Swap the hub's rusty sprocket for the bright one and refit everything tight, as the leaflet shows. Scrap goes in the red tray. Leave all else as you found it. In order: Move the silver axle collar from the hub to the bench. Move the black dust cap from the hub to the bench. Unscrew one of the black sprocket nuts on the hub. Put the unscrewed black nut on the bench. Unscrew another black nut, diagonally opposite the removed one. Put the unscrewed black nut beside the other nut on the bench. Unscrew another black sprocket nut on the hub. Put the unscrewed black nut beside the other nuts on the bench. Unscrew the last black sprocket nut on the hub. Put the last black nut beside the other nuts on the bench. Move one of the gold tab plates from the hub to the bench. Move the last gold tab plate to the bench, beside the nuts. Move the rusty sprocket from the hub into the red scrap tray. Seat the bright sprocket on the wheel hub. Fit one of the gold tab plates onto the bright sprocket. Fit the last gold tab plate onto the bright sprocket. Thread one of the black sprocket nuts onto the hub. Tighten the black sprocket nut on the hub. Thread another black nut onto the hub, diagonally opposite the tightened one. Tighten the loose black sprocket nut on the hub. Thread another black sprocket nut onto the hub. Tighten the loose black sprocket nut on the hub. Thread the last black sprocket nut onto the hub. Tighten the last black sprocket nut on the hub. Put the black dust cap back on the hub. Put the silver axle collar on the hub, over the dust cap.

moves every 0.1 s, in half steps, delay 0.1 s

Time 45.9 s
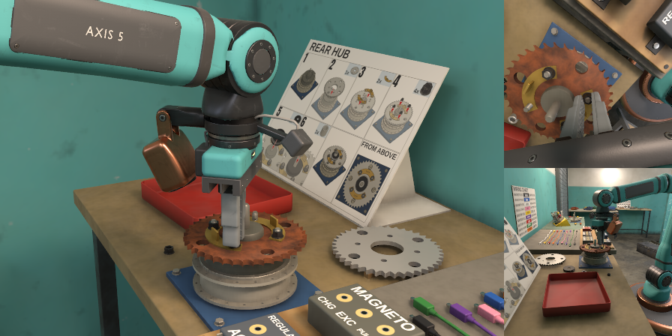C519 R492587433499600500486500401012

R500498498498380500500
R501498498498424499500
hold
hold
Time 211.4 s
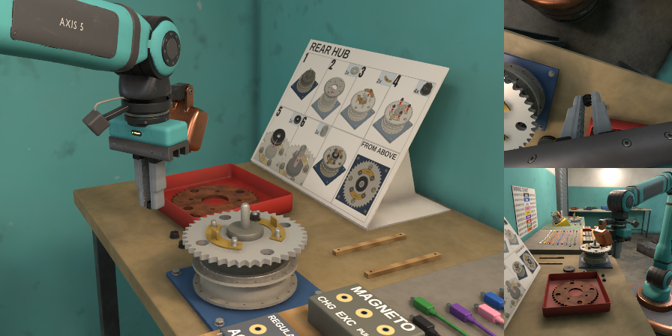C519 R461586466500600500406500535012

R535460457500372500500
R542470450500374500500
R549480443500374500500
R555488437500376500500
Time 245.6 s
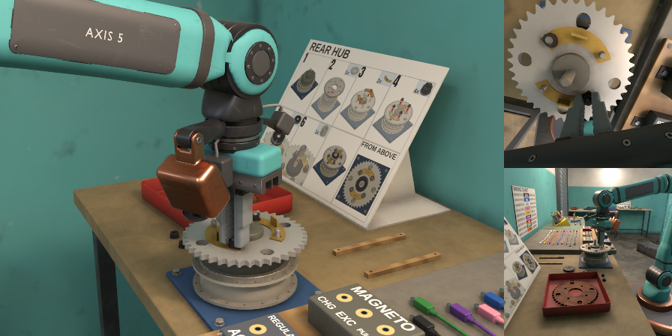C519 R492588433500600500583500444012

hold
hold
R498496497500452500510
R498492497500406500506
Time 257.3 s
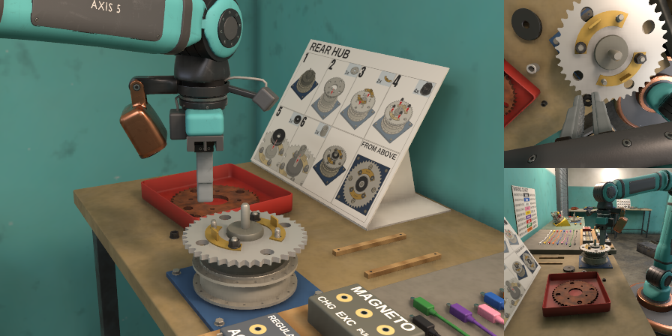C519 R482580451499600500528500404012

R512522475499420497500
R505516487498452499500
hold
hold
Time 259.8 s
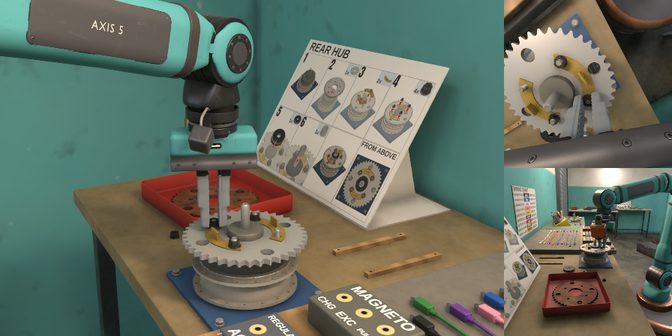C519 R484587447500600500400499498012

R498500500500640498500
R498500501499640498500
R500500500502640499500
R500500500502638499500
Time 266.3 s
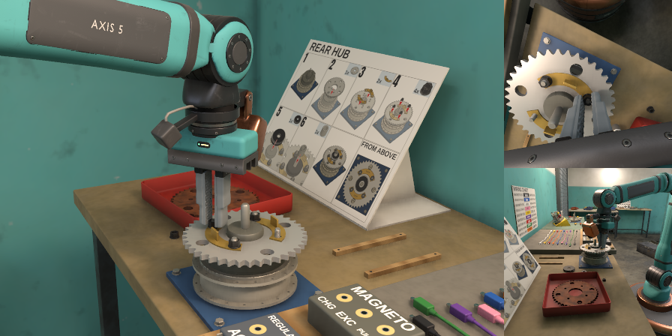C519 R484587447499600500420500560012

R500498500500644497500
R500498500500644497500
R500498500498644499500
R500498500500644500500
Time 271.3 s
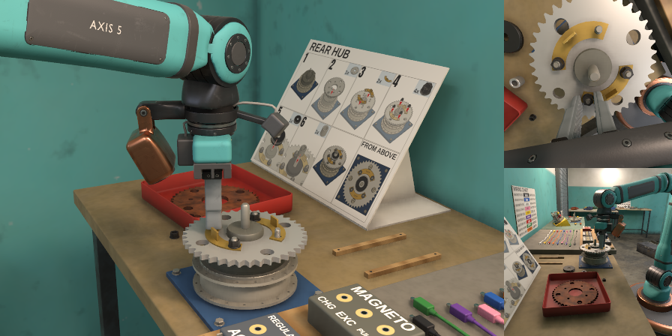C519 R485587447500600500505500400018

R498496498500594500500
R498496500500630500500
R498496500500642500500
R499496498500644500500
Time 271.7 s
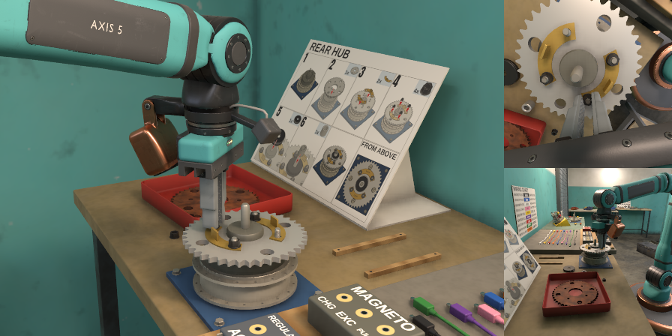C519 R484587447500600499447499415012

R499496498502644499500
R499496499501644499500
R498496499501644498500
R498496499501644498500
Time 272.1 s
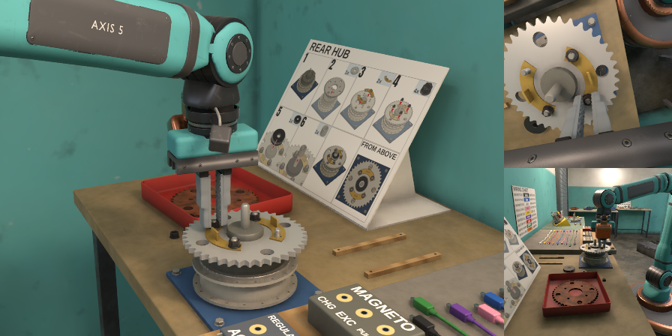C519 R484587447500600500402500482012

R498496500500644498500
R498496500500644500500
R500496500500644500500
R500496500500644500500
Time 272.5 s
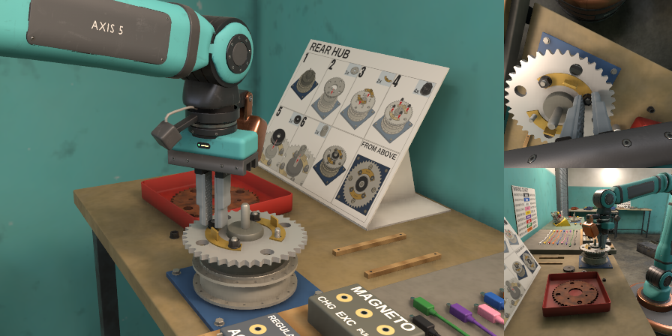C519 R484587447499600500420500560012

R500496500500644497500
R498496499500644497500
R498496499499644497500
R498496499500644500500
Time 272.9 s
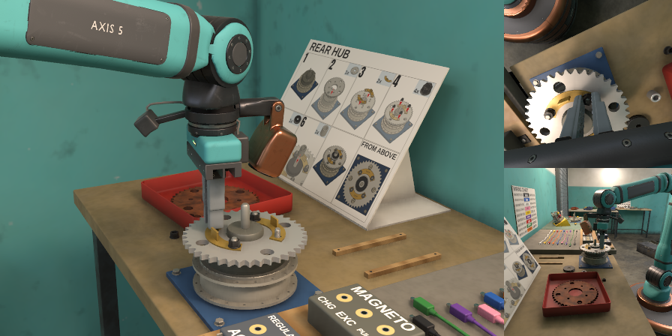C519 R484587447500600500490500600012

R498496500500644500500
R500496500500644500500
R500496500500646500500
R499496498500646500500
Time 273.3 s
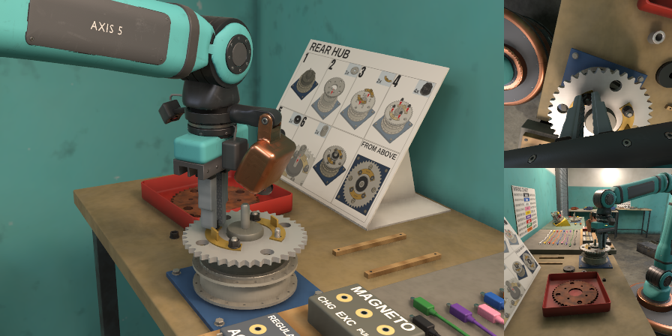C519 R484587447500600500567500574012

R499496499500644500500
R498496499500644500500
R498496499500644500500
R498496500500642500500
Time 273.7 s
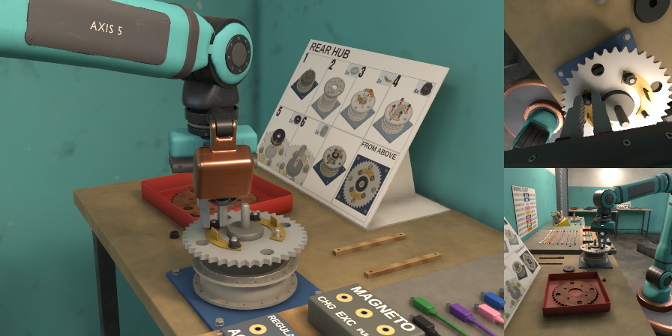C519 R484587447500600500599500510012

R498496500500608500500
R500496500500562500500
hold
hold
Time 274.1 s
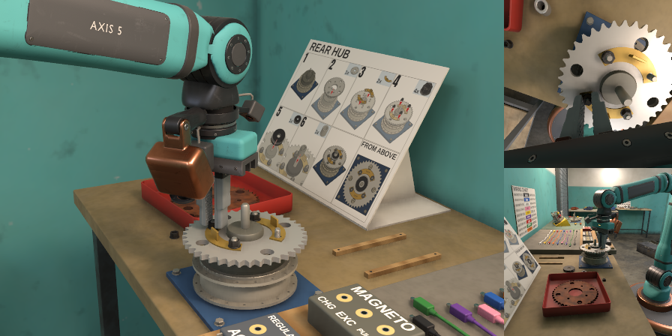C519 R484587447500600500589500454012

hold
hold
R499494498500452500510
R499492498500406500506
R499492498500368500500
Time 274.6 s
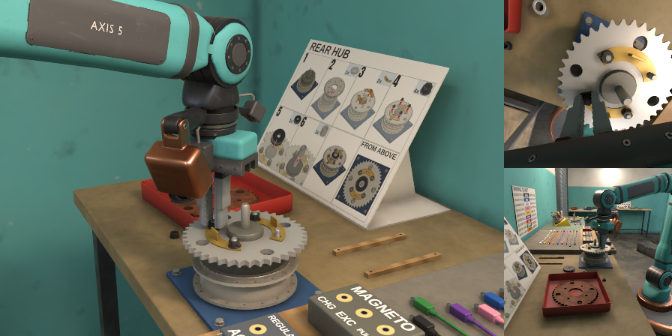C519 R485587447500600500591500458017

R499496498500356500500
R498498498500354500500
R498498500500354500500
R498498499500356500500
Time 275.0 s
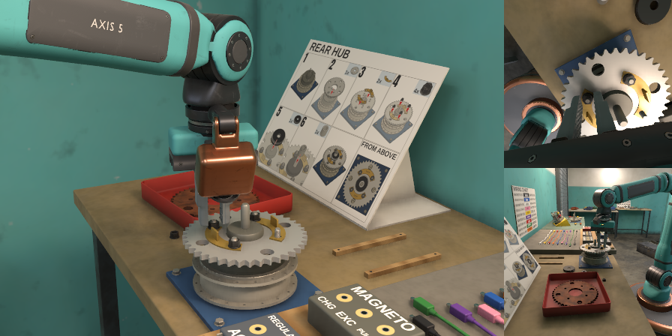C519 R485587447500600500590500543018

R498498499500356500500
R499498499500354500500
R499498498502354499500
R499498498502354499500
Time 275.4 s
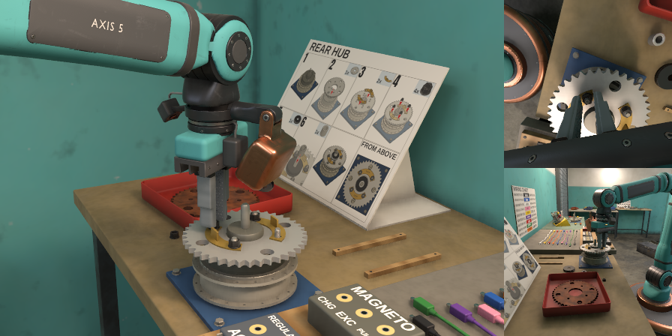C519 R484587447500600499528501596018

R500498498502356500500
R498496498500356500500
R499498498500354500500
R499498497500354500500
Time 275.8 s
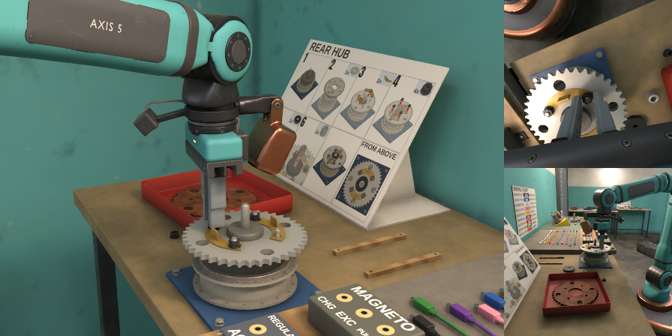C519 R485587447500600500448500585018

R500498497500354500500
R499498498501356502500
R499498498501354502500
R498500499501354502500
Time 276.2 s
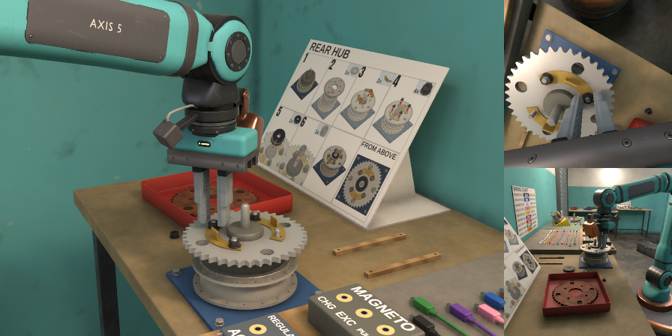C519 R484587447500600500402500518018

R498502498500362500500
R498502498500402500500
R499500497500446500500
hold
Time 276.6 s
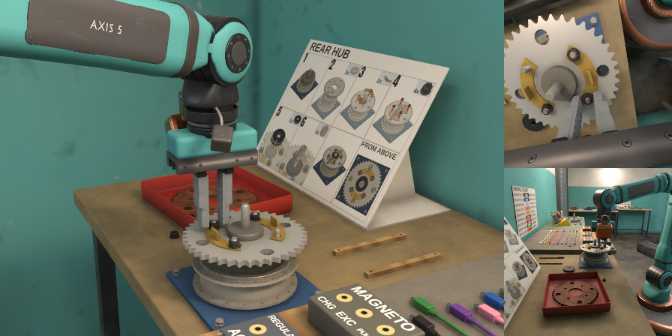C519 R484587447500600500412500453018

hold
hold
hold
R498498499500540500482
R498498499500580500500
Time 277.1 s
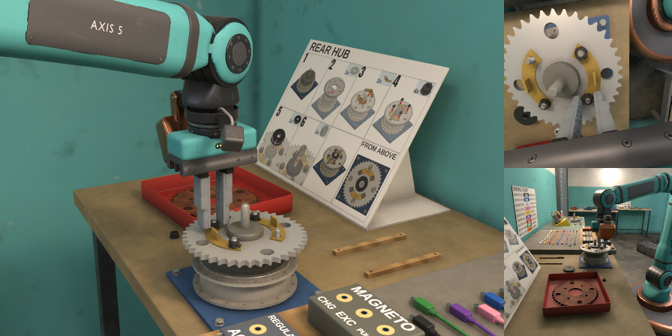C519 R484587447500600500416500446018

R500498500500610500500
R498498499500620500500
R498498500500622500500
R498498498500618498500
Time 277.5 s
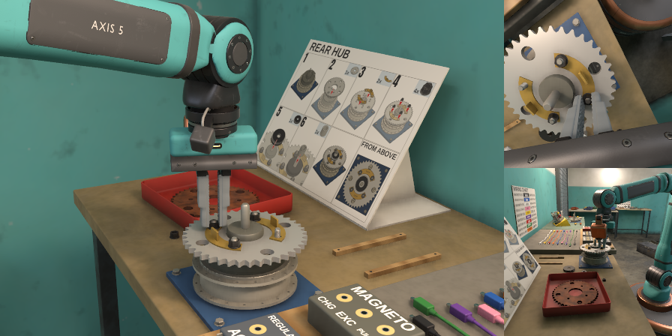C519 R484587447499600500400499503012

R500498498500596498500
R499498498499570498500
R499498498500550500500
R499498498500542500500
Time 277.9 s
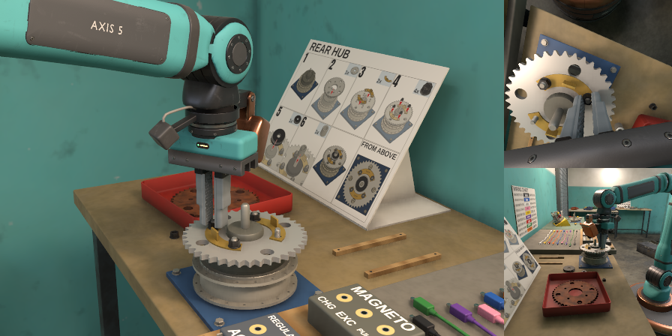C519 R484587447500600500416500553012

R499498498500542500500
R499498498500546500500
R499498498500566500500
R499498499500592500500
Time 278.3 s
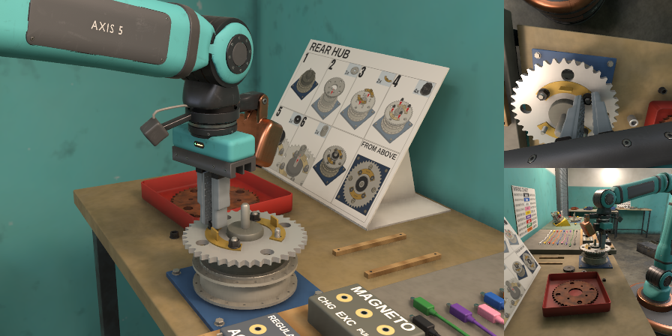C519 R485587447500600500432500573012

R498498499500610500500
R498498499500616500500
R498498499500598500500
R498498500500578500500
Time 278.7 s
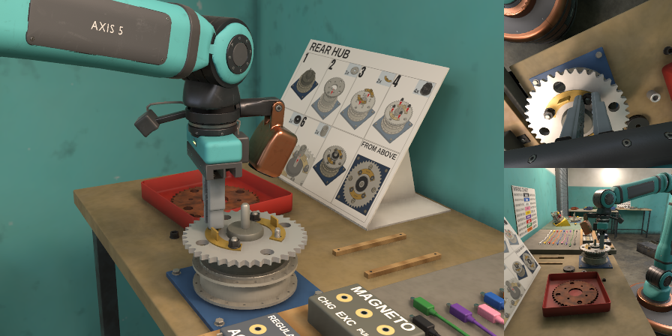C519 R485587447500600500486500599012

R498498500500560500500
R498498500500554500500
R498498500500552500500
R498498500500550500500
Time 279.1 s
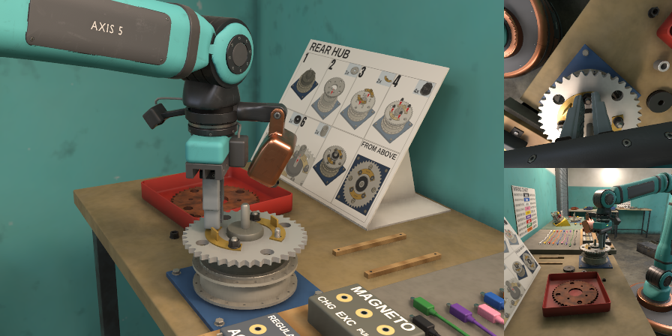C519 R485587447500600500523500597012

R498498501500550500500
R497498499500550500500
R497498499500552500500
R499498498500550500500
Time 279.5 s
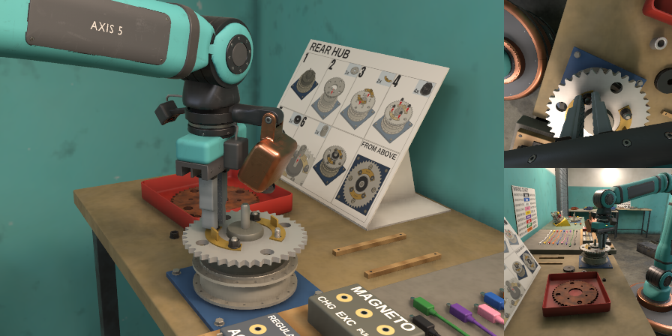C519 R485587447500600500550500587012

R499498498500540500500
R499498498500488500500
hold
hold
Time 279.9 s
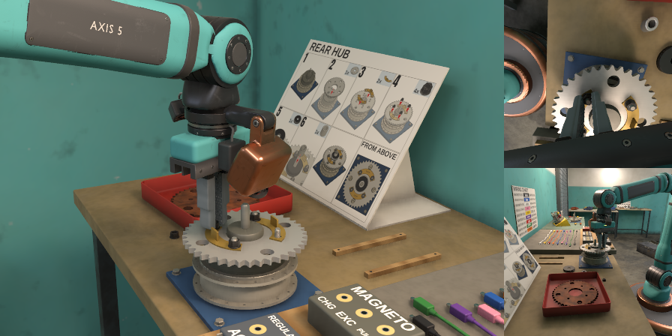C519 R484587447500600500560500580012

hold
hold
R499498498500528500500
R499498498500552500510
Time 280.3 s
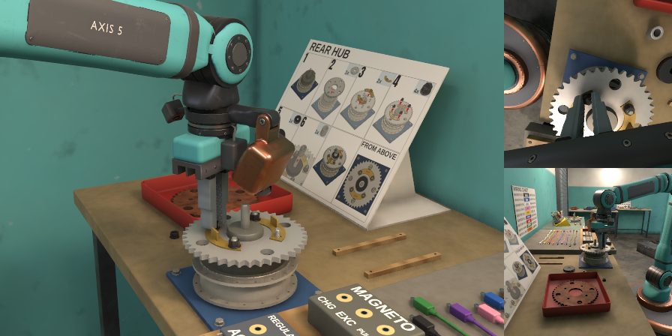C519 R484587447500600500555500583012

R499498498500552500507
hold
hold
R499494499
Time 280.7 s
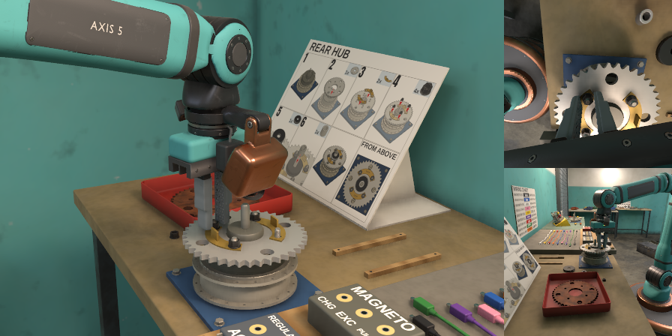C519 R484587447500600500574500567019

R499480499500496500500
R495464506501488499500
R479458541501460499500
R458462582500432500500
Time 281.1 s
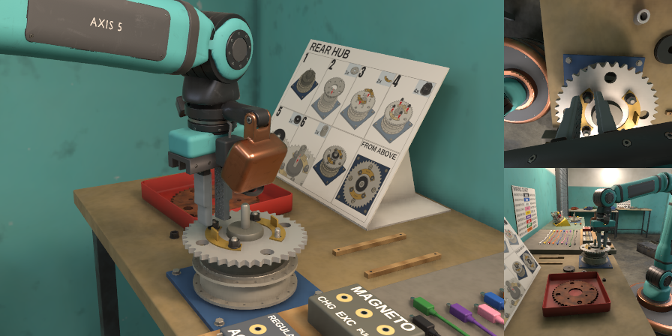C519 R484584447500600500571500570019

R442476622500412500500
R431492641500402500500
R429514645500394500500
R430538638501386502500
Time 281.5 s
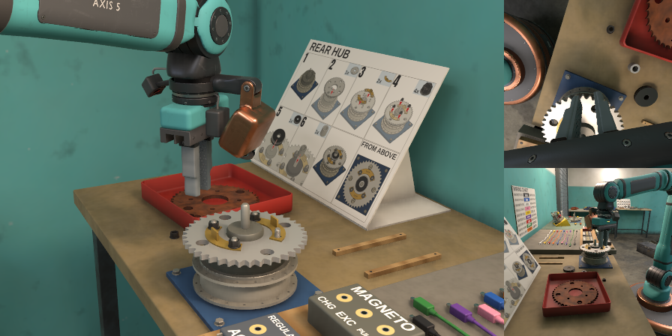C519 R475581467501600500530500595019

R443576610500382502500
R461604577502388502503
R477604540502418500500
R490582514502452501500
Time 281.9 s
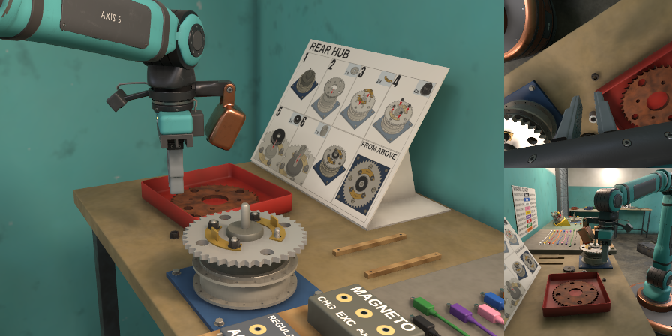C519 R467593485500600499466501594022

R497546501
R500520496502494501500
hold
hold
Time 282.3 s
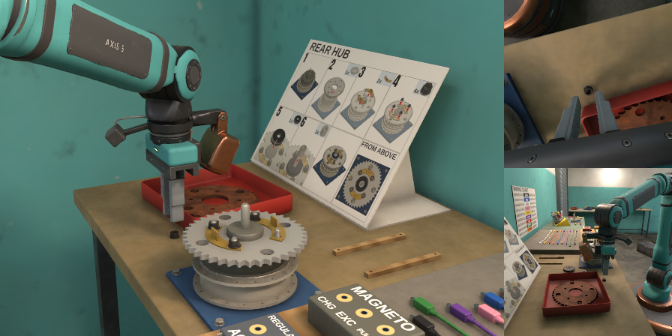C519 R466602486500600500453500588022

hold
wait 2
R498514499
R498530499500502500500
R498542499
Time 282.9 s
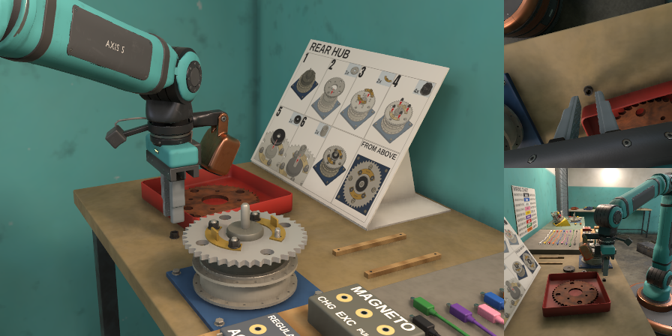C519 R466603486500600500453500588022

R498542499
R499528497
hold
hold
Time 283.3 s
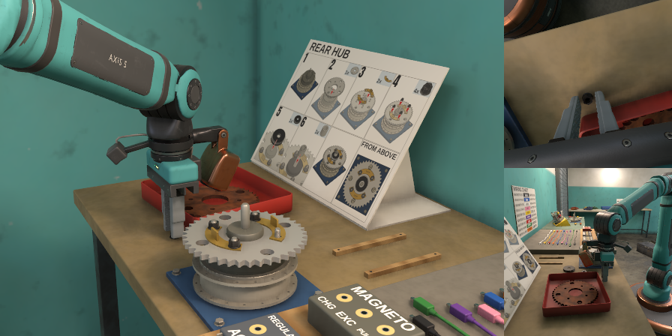C519 R466609486500600500454500589022

hold
R500498500500500500478
hold
hold
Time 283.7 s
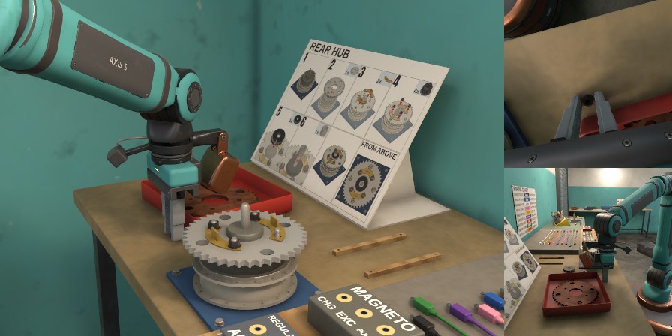C519 R466610486500600500454500589013

R499498497
hold
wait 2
R499480497
R499456497502498501500
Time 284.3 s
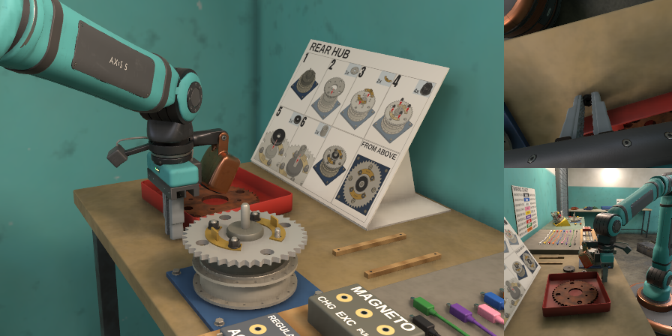C519 R466609486500600500454500589012

R499418497502480501500
R502390496500456500500
R508378490500422500500
R514384483500392500500
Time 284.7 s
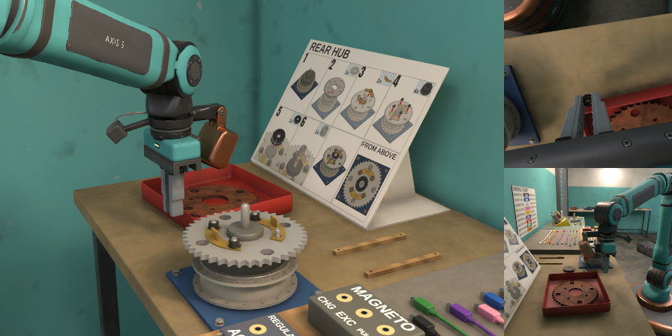C519 R466594486500600500437500577012

R524400468500376500500
R532418458500370500500
R543436447500370500500
R550450439500372500500
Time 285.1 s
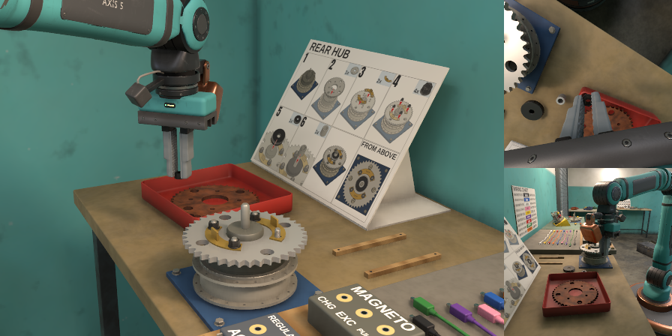C519 R471580480500600500401500516012

R558464430500374500500
R566478422500378500500
R571486415500380500500
R575492411498382499500
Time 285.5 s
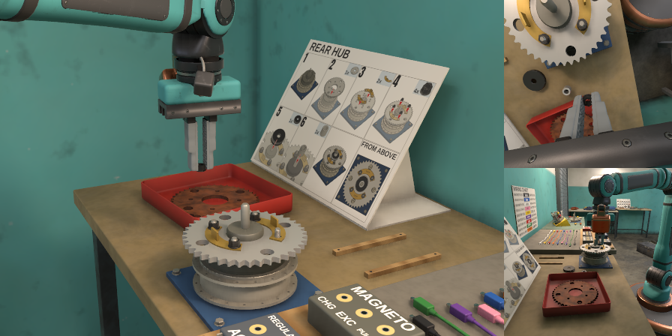C519 R481575468499600500415500447012

R574496412498382499500
R575496412499384499500
R575498412499384498500
R573500414499384498500
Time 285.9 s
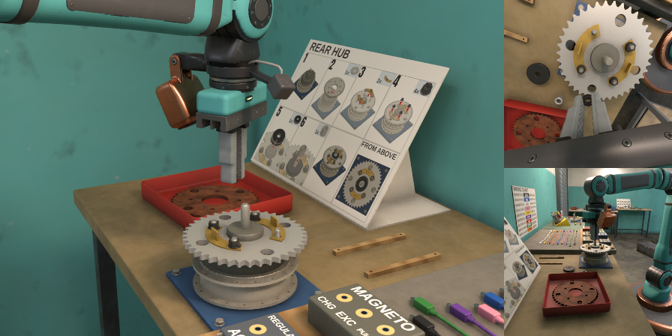C519 R494575454499600500466500406012

R567512421499382498500
R561524428500380498500
R544538448500392500500
R526548468498414500500
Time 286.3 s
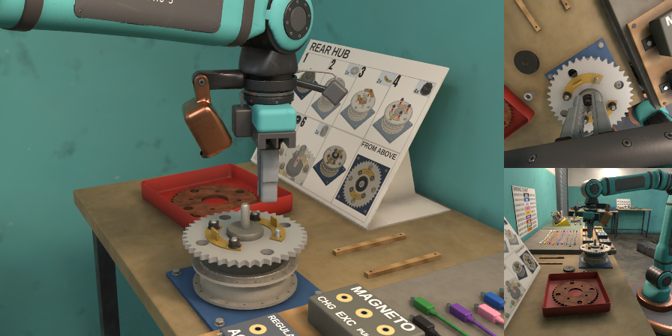C519 R504578442500600500533500405012

R512540485498446499500
R503524495
hold
hold
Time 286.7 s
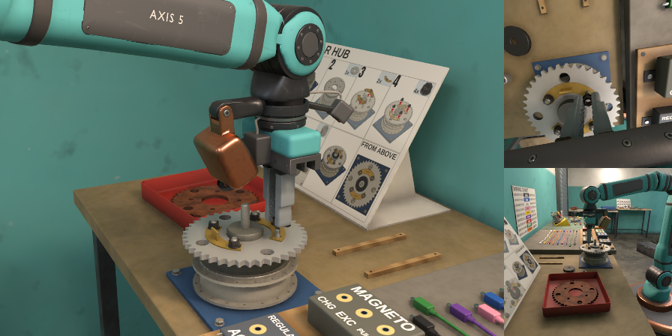C519 R506584440500600499554500416012

hold
R500504500
R500512500
R500518500
R500518500501506498500
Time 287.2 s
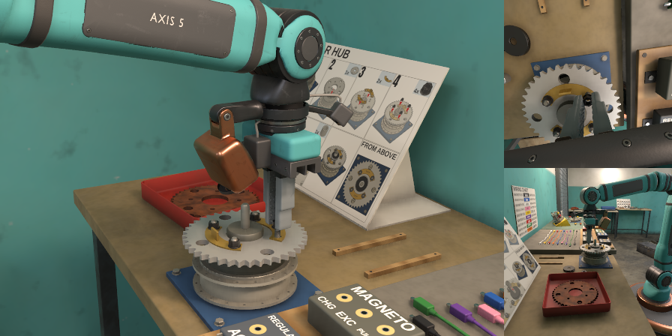C519 R506585440500600499554500416012

R498512499501544498500
R498506499501588498500
R498500499500622500500
R498500499500634500500
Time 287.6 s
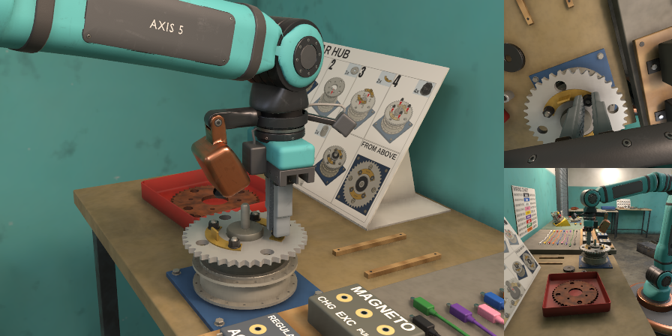C519 R506587440500600499518499402012

R498500500502638500500
R498500500502640500500
R498500498502640500500
R497500499502640499500
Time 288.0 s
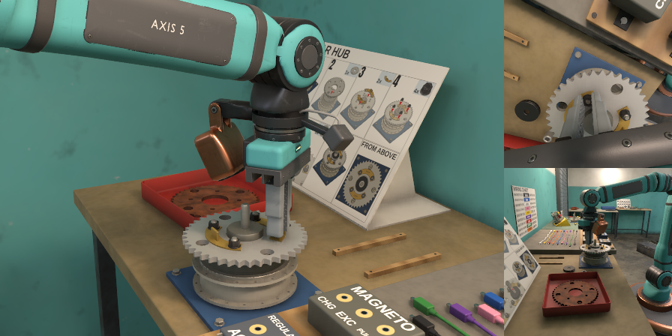C519 R506587440500600499442499419012

R497500500502640499500
R497500500500640500500
R497500501500640500500
R497500501500640500500
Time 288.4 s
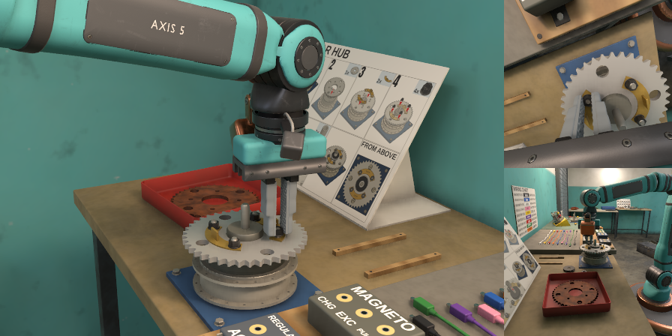C519 R506587440499600499401499485012

R498500500500640498500
R498500500500640498500
R500500500501640498500
R500500500502640499500
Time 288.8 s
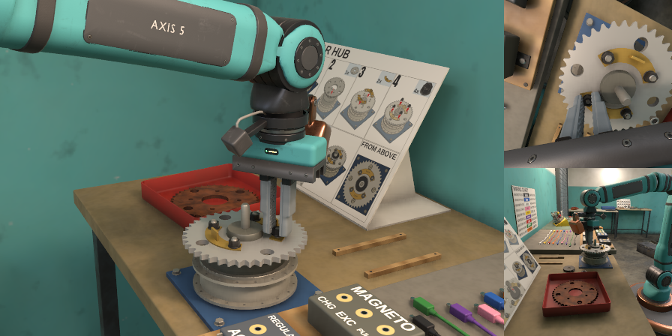C519 R506587440499600500421500561012

R500500500502638499500
R500500500500638500500
R500500500500640500500
R500500500500640500500
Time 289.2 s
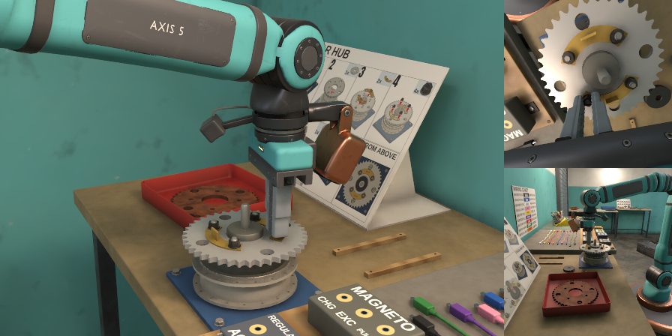C519 R506587440499600500489500599012

R500500500500640498500
R500500498500640498500
R499500498499640498500
R499500498500640500500
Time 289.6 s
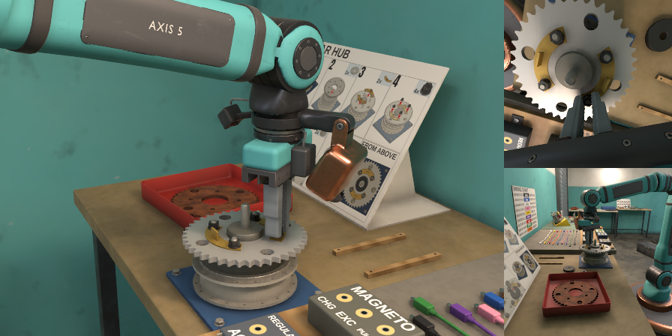C519 R506587440500600501564499577012

R499500498498640501500
R500500497499640502500
R499500497499640502500
R499500498500640500500
